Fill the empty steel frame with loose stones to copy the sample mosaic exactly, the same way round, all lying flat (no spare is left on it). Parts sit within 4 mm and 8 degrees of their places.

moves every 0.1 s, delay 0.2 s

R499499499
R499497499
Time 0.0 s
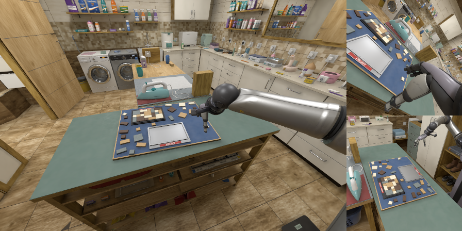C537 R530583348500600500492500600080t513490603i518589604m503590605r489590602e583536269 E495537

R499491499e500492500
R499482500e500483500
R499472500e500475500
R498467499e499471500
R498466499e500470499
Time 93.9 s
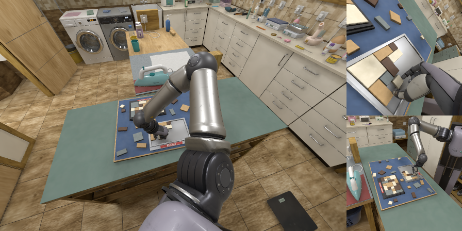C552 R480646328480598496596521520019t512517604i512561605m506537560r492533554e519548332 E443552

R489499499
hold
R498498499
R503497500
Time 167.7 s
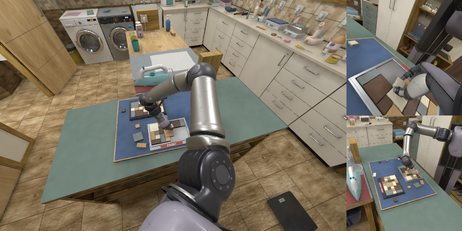C552 R499641339538591514533501405011t513522604i513555605m505538553r492536547e527558334 E443552

hold
hold
hold
R500500499
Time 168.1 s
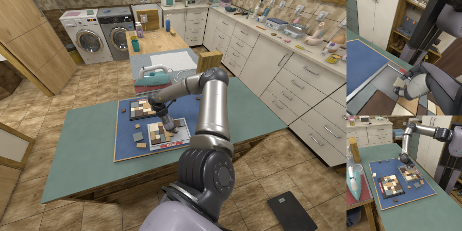C552 R503642336539592508521500402011t513522604i513555605m505538553r492536547e533561333 E443552

hold
R500503499
R500509498500500499500
R500513498
R500514498
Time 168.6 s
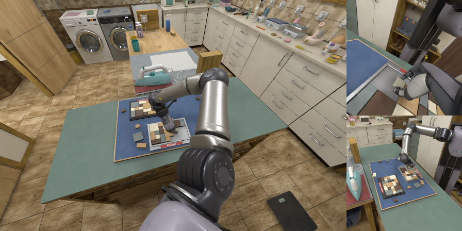C552 R503643336540591508521500402011t513522604i513555605m505538553r492536547e533561333 E443552

R499511499
R499508499
R500505499
hold
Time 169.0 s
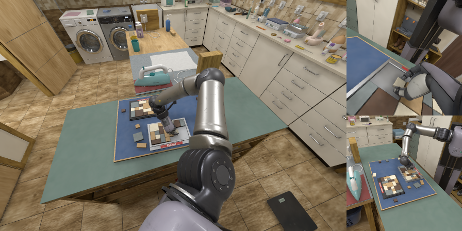C552 R503647336540591508521500402011t513522604i513555605m505538553r492536547e530561334 E443552

R500501499
hold
hold
hold
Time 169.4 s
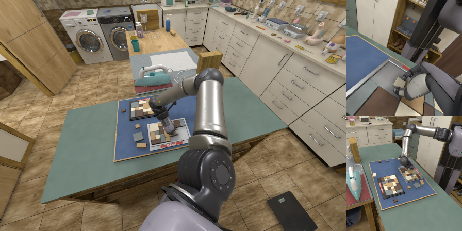C552 R503647336540591508521500402012t513522604i513555605m505538553r492536547e529561334 E443552

Rt500505499i501495499
Rt499500500i500499500
Rt500498500i500501500
Rt500497500i500502500
Rt500496500i500504500
hold
Rt500496500
Rt500496500
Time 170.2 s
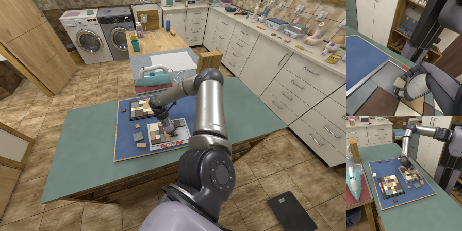C552 R503647336540591508521500402016t513520604i512559605m505538553r492536547e529561334 E443552

hold
Rt499497500
R501498499503500501500
R504496500509500502500
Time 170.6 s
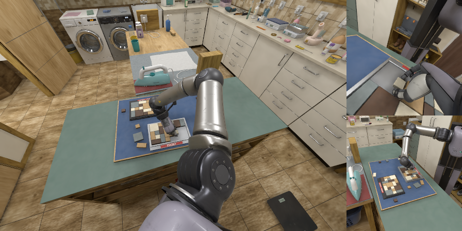C552 R503647336540591508521500402019t513517604i512560605m505538553r492536547e529561334 E443552

R505495500514500503500t500500501
R504494499518500504500t500501500m500499503r500499503e530500492
R501495500516500504500i500501500m500499506r500498505e521502494
R497496504m500498506r500498505e509499497
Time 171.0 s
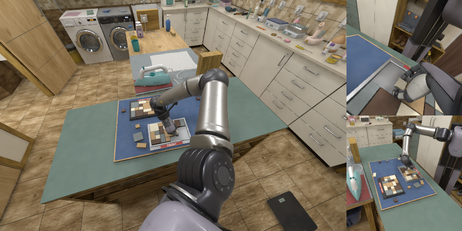C552 R504646337538591519521511403020t513516605i512560605m505537553r492535548e536562332 E443552

R494498509t500501500m500500505r500499505
R493499512i500501500m500500504
R493499512
R494499511
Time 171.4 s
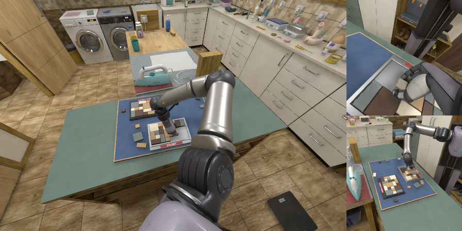C552 R503646339536589527520521404019t513517604i512561605m505536560r492533554e537561332 E443552

R496499508
hold
R499499501i500499500
R500498496
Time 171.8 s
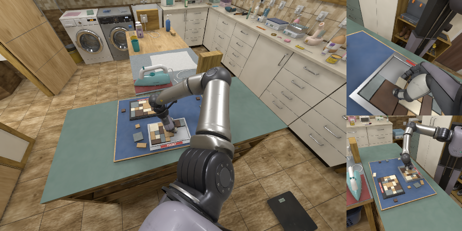C552 R502645342536589527520520404020t513517604i512563605m505536562r492534554e534560333 E443552

R501492494
R501484493i501497500
R501481495i500498500
R500485496i500499500r500500501
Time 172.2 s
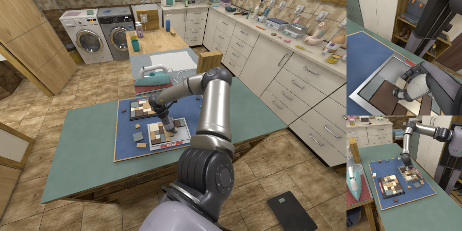C552 R502644341536589527520521404019t513517604i513562605m505536562r492534554e536560332 E443552

hold
Ri500501500
hold
hold
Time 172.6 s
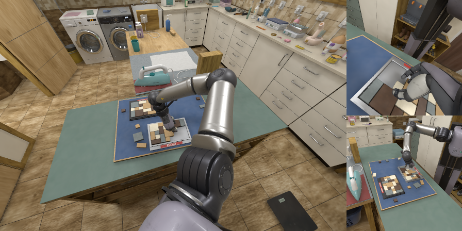C552 R502640340536589527520521404019t513517604i513561605m505536562r492533555e539560331 E443552

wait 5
R486499501498498503500t500498500i500502500
R471499504495496508500
R449499508491493514500
R432500510487490520500
R420500512485489523500
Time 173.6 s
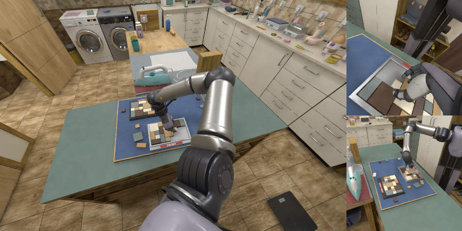C552 R497640341532592525522519404021t513516604i513563605m505536562r492534555e533558333 E443552

R414501512483488525500
R412501513482489526500
R413502512482490526500
R424506511484492523500
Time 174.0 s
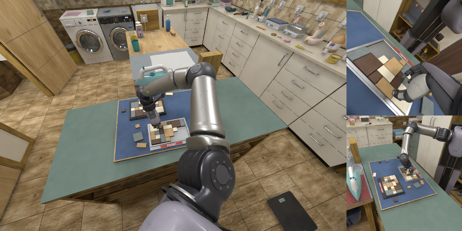C552 R470641346504599510530508405022t513515604i513564605m505536562r492534555e514558335 E443552

R439509508487494518500
R461508505492496512500
R480505502
hold
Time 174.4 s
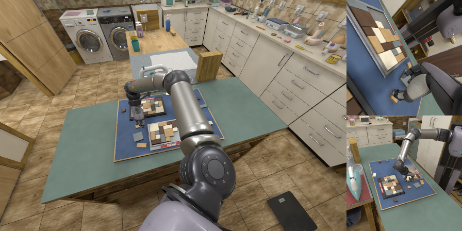C552 R449643348484598494536500407022t513515604i513564605m505536562r492534555e498567333 E443552

hold
hold
R500499499500500500500
hold
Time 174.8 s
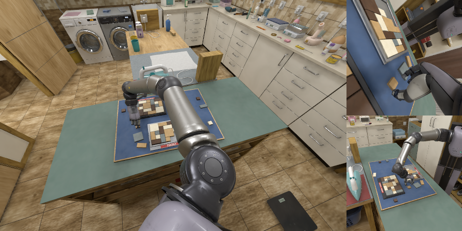C552 R447644349481598493537500407022t513515604i513564605m505536562r492534555e496568333 E443552

hold
R501506499
R501513499500501500500
R501516499
R500514499
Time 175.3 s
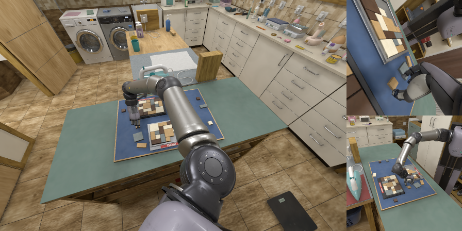C552 R447646349481598492537500407022t513515604i513564605m505536562r492534555e495569333 E443552

R500510498e502514500
R500506498
hold
hold
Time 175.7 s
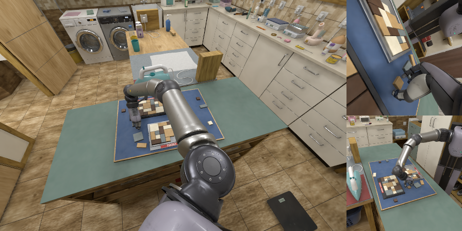C552 R447649349481598492537500407022t513515604i513564605m505536562r492534555e495573333 E443552

hold
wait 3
Rt500504500i500496500
Rt500508500i500491500
Rt500505499i500495499
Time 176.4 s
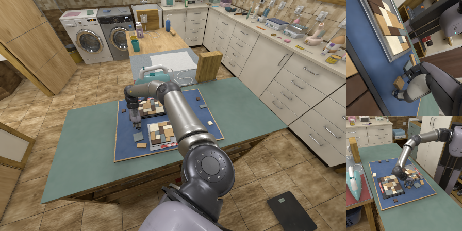C552 R447650349481598492536500407021t513516604i513563605m505536562r492534555e496574333 E443552

R500500500t500509498i501490498m500500498r500500498
R500499500t501510498i502489497m500500497
R500495499r500500497
R502490499t501505499i501495499m500500497
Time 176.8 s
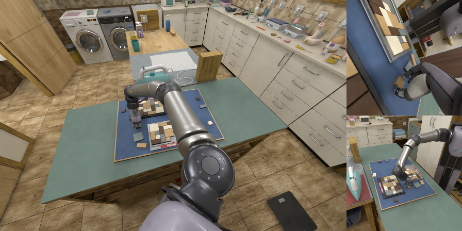C552 R447650349481598492536500407010t513523604i513556605m505536560r492534554e496574333 E443552

R512482497500501500500t500502500i500498500m500500497r500500498
R526477495500502500500r500500498
R547477491500503500500m500501498
R564481488500505500500t500504499i500496499r500501499
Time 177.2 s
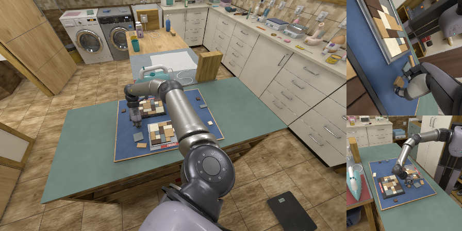C552 R450646348481598493536500407011t513522604i513557605m505536557r492534552e501571334 E443552

R575488486500506500500t500505499i500495499r500501499
R580494484499506500500t501506499i501493499r500501499
R581498483499506500500t501507498i501492498m500500499r500501498
R581500483499506500500t501508498i501491498m500500498
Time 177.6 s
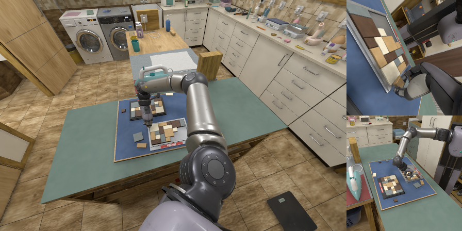C552 R470641345480598494530501405011t513523604i513556605m505537556r492535550e525566335 E443552

R581500484500506500500t501510498r500501498
R579500484500505500500i501491498m500501498
R569502486500505500500t501511497i502490497
R555504489500504499500i502489497r500501499
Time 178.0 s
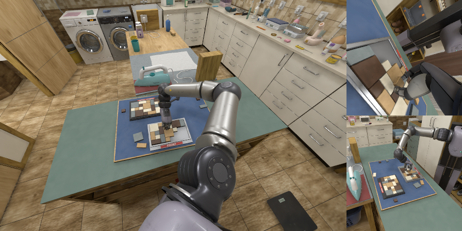C552 R498641340479598495524501403011t513523604i513556605m506538553r492536548e552575325 E443552

R535503493
R519502497
Rt500509498i501491498
Rt500505499i500494499
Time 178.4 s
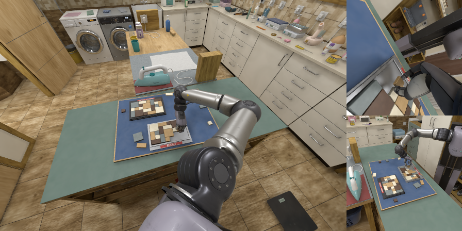C552 R509642338479598496521501402011t513524604i513556605m506538553r492537547e564582315 E443552

Rt500504499i500496499m500499501r500499501
Rm500499502r500499502
R499500499i501495499m500499503
R499505500r500499502
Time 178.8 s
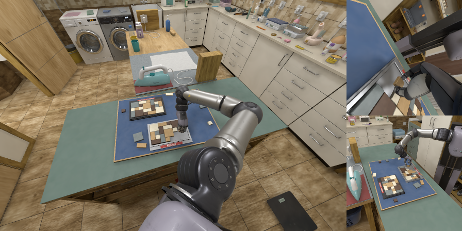C552 R510642338480598496521500402011t513523604i513556605m506537554r492536548e564582315 E443552

R499511500
R499514500
R499513500
R499510499
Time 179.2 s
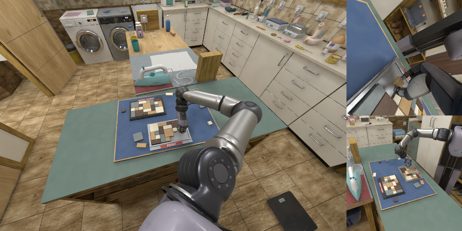C552 R510645338480598496521500402011t513523604i513557605m506537556r492535550e563582316 E443552

R499507499
hold
hold
hold
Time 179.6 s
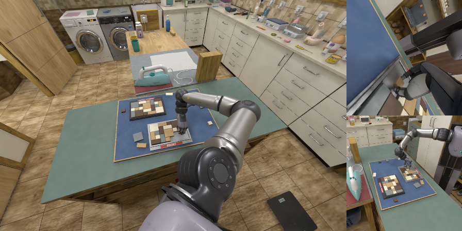C552 R509648338480598496521500402011t513523604i513557605m506537556r492535550e563582317 E443552

Rt500503499i500496499
Rt500501500i500499500
Rt500499500i500501500
Rt500498500i500503500
Rt500497500i500504500
Rt500497500i500504500
hold
Ri500504500
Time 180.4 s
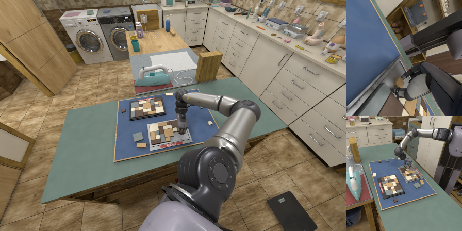C552 R509648338480598496521500402015t513520604i513558605m506537556r492535550e563582317 E443552

R500499499i500504501
R503498498505500501500
R505496498511500503500i500503501
R505494498516500504500
R503494499518500504500
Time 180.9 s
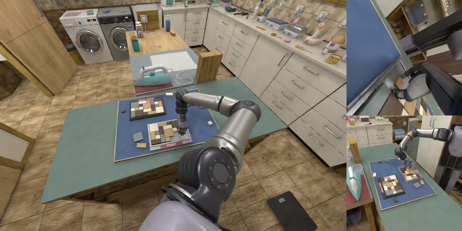C552 R510647338479598500521504402018t513518604i513562606m506537556r492535550e565583314 E443552

R499495503i500500499m500500502r500500501
R496497508508500501500t500499500i500499499m500500504r500499503
R493499511m500500505r500499504
R493499512i500499500r500499504
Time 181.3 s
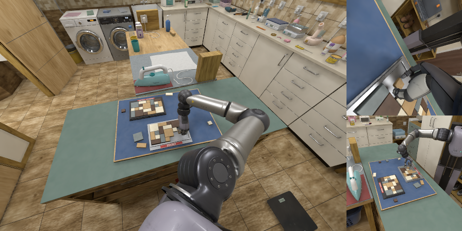C552 R510646340476596515520520404019t513518604i513562605m506537558r492534552e569585309 E443552

R494500511
R495499510m500500501
R496500507
R497499504
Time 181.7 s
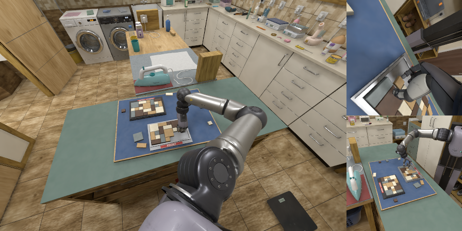C552 R509646343476596515521520404019t513518604i513562605m506537561r492534555e567584312 E443552

R499498499
R500495495
R501488494i500497500
R501481494i500497500
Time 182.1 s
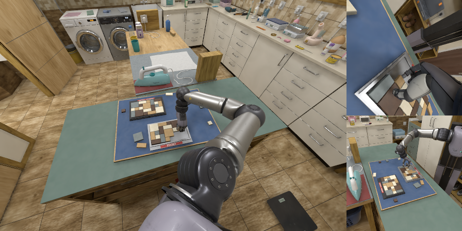C552 R509645343476596515521521404019t513518604i513563605m506537561r492534555e566584313 E443552

R500483495i500499500
Rm500500501r500500501
R499495498i500501500
hold
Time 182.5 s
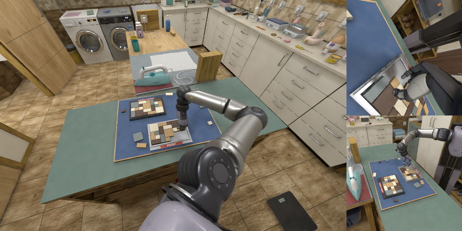C552 R509641342476596516521521404018t513518604i513561605m506537562r492534555e567584311 E443552

hold
hold
R510499503499500499500t500497500i500502500
R523500506498499497500
R542500511496498494500
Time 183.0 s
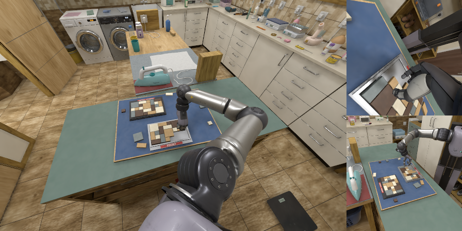C552 R510640342476596515521520404020t512516604i513563605m506537562r492534556e568584311 E443552

R557501514494497491500e508491493
R567500517493496489500e507480497
R571500518493495488500e504472502
R572500519494494487500e502474503
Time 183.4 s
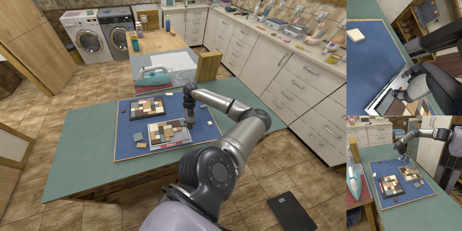C552 R525641346483598509524514404023t512515604i513564605m506537562r492534556e570583308 E443552

R570501519494494487500e498476506
R561505516495495489500e496481507
R549508513496496491500e494487508
R531508508
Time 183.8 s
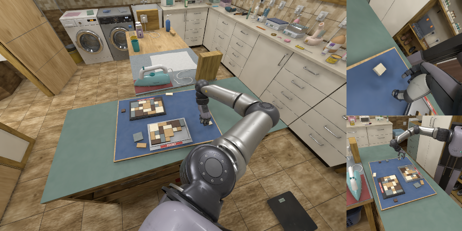C552 R547642351495600502531503405023t512515604i513564605m506537562r492534556e570575309 E443552

hold
R506502501500499498500
hold
hold
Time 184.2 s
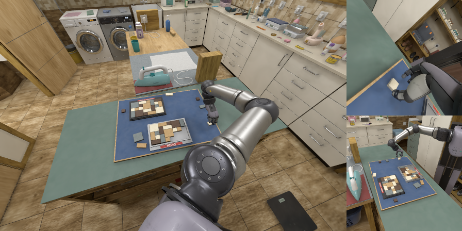C552 R555644353499600500533500406023t512515604i513564605m506537562r492534556e569574311 E443552

hold
hold
hold
hold
R498499500
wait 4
R499507499
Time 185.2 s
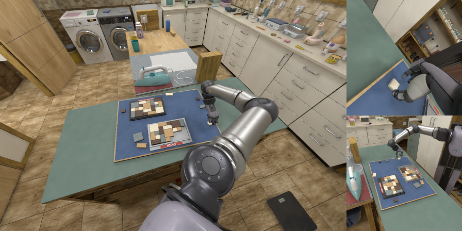C552 R555644353500600500533500406023t512515604i513564605m506537562r492534556e569574311 E443552

R499513499
R499517500
R499515500
R499510500
R499506499
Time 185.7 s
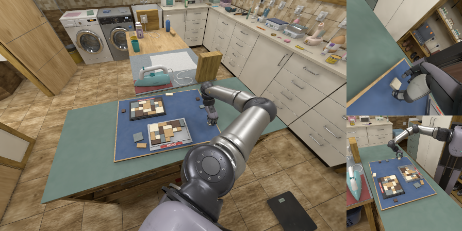C552 R555649353500600500533500406023t512515604i513564605m506537562r492534556e568574312 E443552

hold
hold
hold
hold
